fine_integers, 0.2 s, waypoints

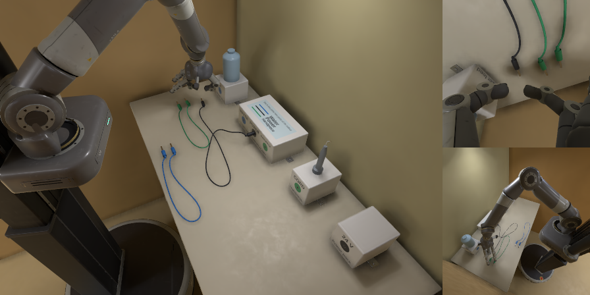R 442 500 94, 2 30 -95, -98 21 5, 24, tips 0 -25 158, 30 124 157, 0 22 160, -30 124 157. Base. Camera 441 -551 816, 5 69 -72, 99 -11 -3
44184,50002,9401,-18217,22803,3319,2387,0,-2476,15823,3034,12442,15682,0,2241,16005,-3034,12422,15723,0,0,0

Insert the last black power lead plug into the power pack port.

44099,50139,7534,-19260,22089,3517,2399,0,-2430,15763,3034,12384,15745,0,2238,15977,-3034,12367,15785,-6,0,-2
